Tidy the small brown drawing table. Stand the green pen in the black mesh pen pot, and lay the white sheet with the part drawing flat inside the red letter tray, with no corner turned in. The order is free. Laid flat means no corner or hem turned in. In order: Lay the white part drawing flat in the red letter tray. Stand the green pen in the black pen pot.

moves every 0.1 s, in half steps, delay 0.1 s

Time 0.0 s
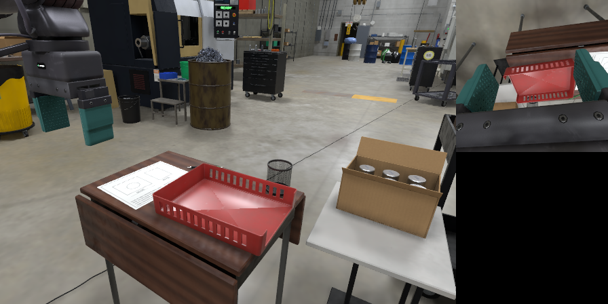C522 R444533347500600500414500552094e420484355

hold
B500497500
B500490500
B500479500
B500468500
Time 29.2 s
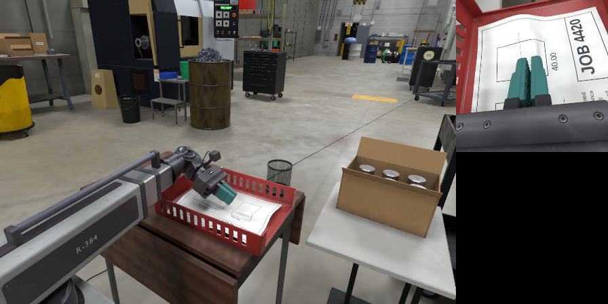C522 R504608425578544456451500413004e455587424

R502502499501500502500
R504512499503500507500
R506522498507500512500
R504528499508500517500
R503528497510500515500
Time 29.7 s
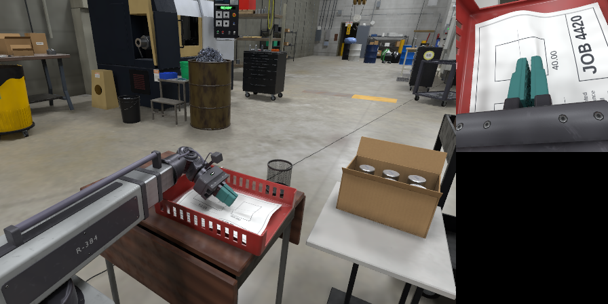C522 R504610425577547456451500413004e457587423

R502522499509500514500
R502516499505500509500
hold
R500502500501500502497
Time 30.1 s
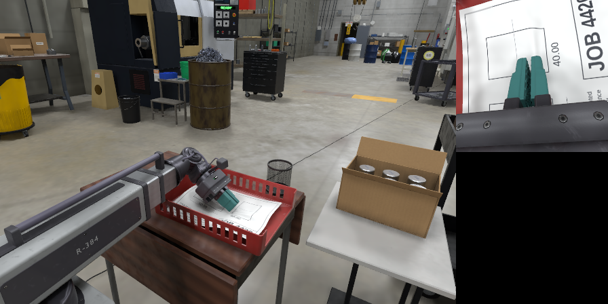C522 R505614424571557459451500413004e459587422

R500498500499500498500
R498492501498500494500
R498484501494500489509
R498480501493500488500
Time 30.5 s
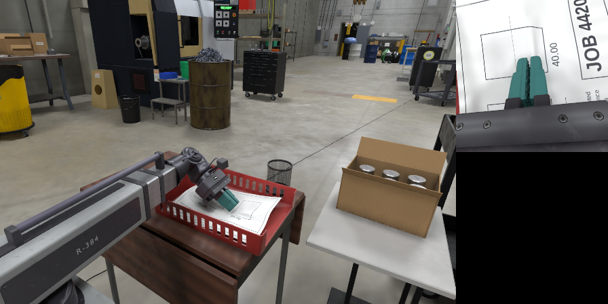C522 R505614424572556459451500413000e459587422

hold
R500494500
hold
hold
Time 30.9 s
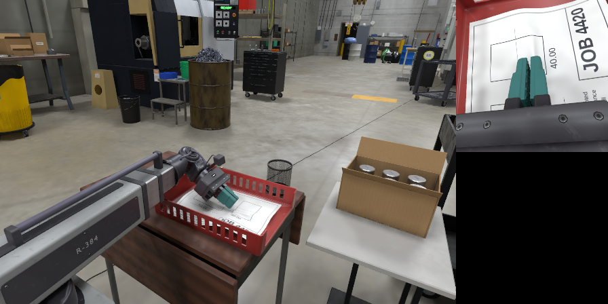C522 R505611425575551457451500413003e457587423

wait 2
R500498500
R500488500e499488498
R500470500e499470498
R500450500e497454500
R500440500e497450500
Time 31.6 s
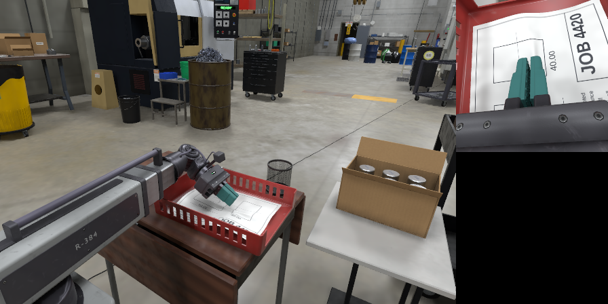C522 R505608425575551457451500413003e457584423

R500434500e496448501
R500438500e497450500
R500444500e499450498
R500456500e500450497
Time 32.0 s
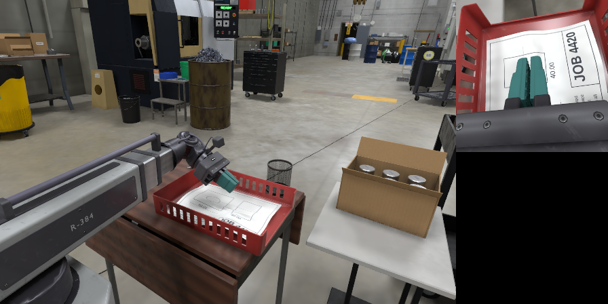C522 R505597425576549457451500413003e457574423

R500474500
hold
hold
hold
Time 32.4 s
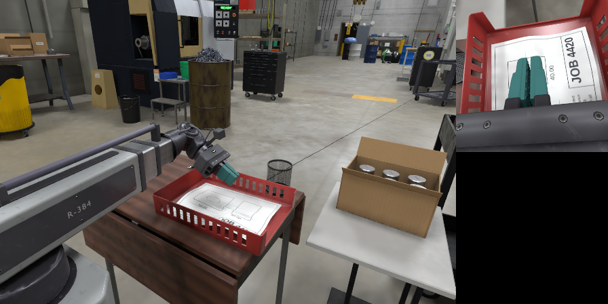C522 R505593425575551457451500413003e457568423

hold
R497500515500496500533
R494500533500494500500
R487502567501488502500
R482504592503482503500
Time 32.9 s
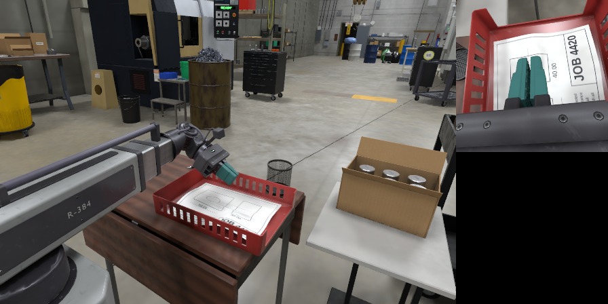C522 R504593427576551459453500412006e457568425

R471506616503476503500
R465506626503476503500
R458506632501474504500
R452506631501474504500
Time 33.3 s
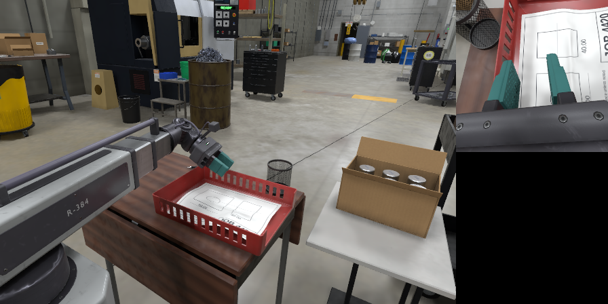C522 R499594447579553470464500407036e452568438

R445506627501474504500
R441506625503474503500
R436506621503474503500
R432506619501476504500
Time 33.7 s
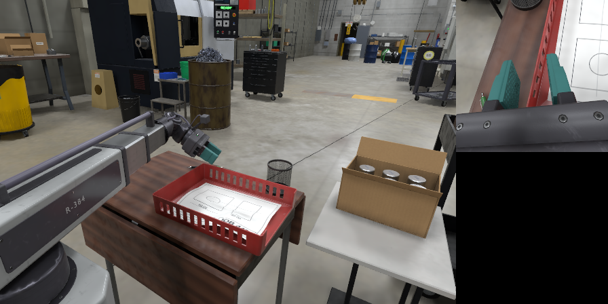C522 R489595472582555483480500402036e444568456

R430506611501478504500
R434504597500480503500
R449502570501484502500
R465502546501488502500
